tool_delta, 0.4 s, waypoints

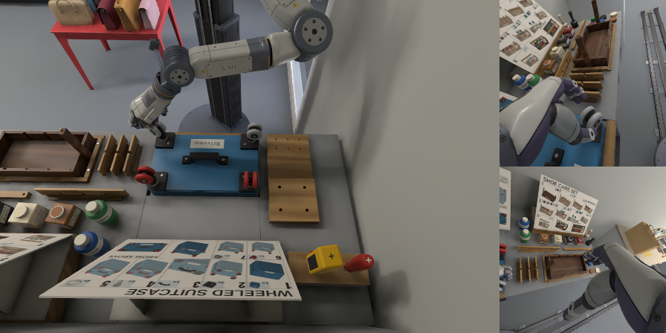R -430 258 571, 0 100 0, -63 0 -78, 96, tips 15 -12 123, 21 106 124, 4 106 125, -13 107 122, -28 104 102. L -284 593 495, -13 97 22, 85 -1 53, 56, tips 15 -12 124, 24 -82 125, 6 -82 126, -10 -41 66, -21 -39 60. Base. Camera 723, 1 87 49, 100 -1 0

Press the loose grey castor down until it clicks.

R500500500 L498500501507474452501t500500500i500500500m500500500r500500499l501500500 B500500500
